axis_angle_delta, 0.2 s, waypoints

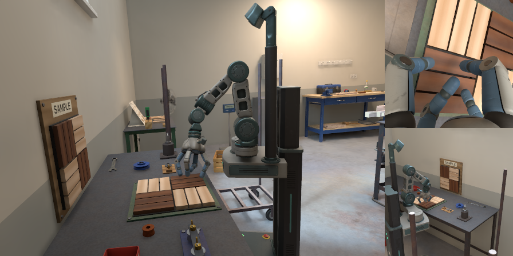R 303 328 63, 7 42 -90, 99 -17 0, 80, tips 0 -50 157, 41 0 158, 0 49 157, 13 0 136. Base. Camera 98 1352 467, 18 -97 -19, -98 -17 -6

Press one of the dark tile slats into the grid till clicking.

position: 1.1 -1.6 -0.2; rotation: 0.15 -0.01 0.99 9.6; gripper: 8.0; index: 0.0 0.0 0.0; middle: 0.0 0.0 0.0; ring: 0.0 0.0 0.0
